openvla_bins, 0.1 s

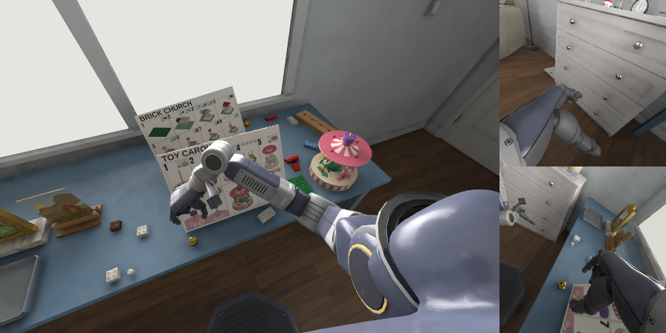R -178 157 588, 2 72 70, -97 20 -17, 41, tips 15 8 124, 15 85 126, 7 43 74, -10 40 66, -21 39 60. L -413 708 496, -76 34 56, 13 -76 63, 96, tips 15 12 123, 21 -106 124, 4 -106 125, -13 -107 122, -28 -104 102. Base. Head -22 50. Camera 1463, 0 -64 -77

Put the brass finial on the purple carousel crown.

125 136 132 133 118 119 108 128 128 128 128 128 128 128 128 128 128 128 128 128 128 128 128 128 128 128 128 128 255 128 128 128 128 128 128 128 128 128 128 128 128 128 128 128 128 128 128 128 128
